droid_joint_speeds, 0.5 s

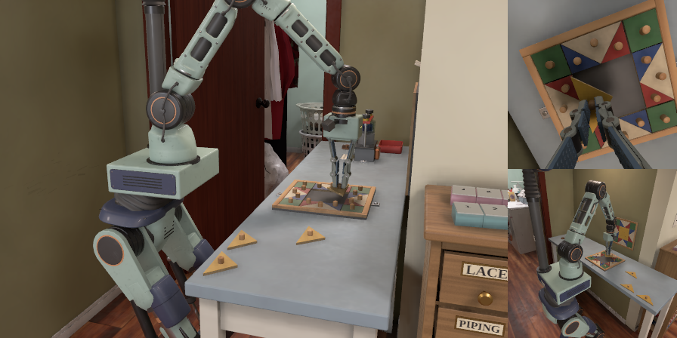R joints -5 28 12 108 -8 46 -64, 481 118 63, -1 0 -100, -100 8 1, 12. Torso joints 337. Base. Camera 668 -1214 461, -30 92 -27, 95 31 0

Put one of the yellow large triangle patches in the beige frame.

[0.00, 0.02, -0.01, 0.01, -0.01, -0.04, 0.00, 1.00, 0.000, 0.000, 0.000, 0.000]
